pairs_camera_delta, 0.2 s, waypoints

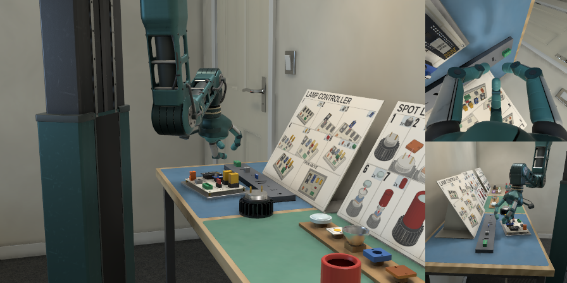R 40 22 1538, 31 58 75, 32 -81 49, 27, tips 0 -22 152, 19 11 152, -19 11 152. Base. Camera 378, -1 -99 -17

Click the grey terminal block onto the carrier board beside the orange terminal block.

position x=+15 y=+1 z=+8 rotation rx=+3.5 ry=+18.6 rz=+12.4 grip=+1 thumb thumb_x=+0 thumb_y=+0 thumb_z=+0 index index_x=+0 index_y=+0 index_z=+0 middle middle_x=+0 middle_y=+1 middle_z=+0 | base forward=+0 left=+0 turn_left=+0.0
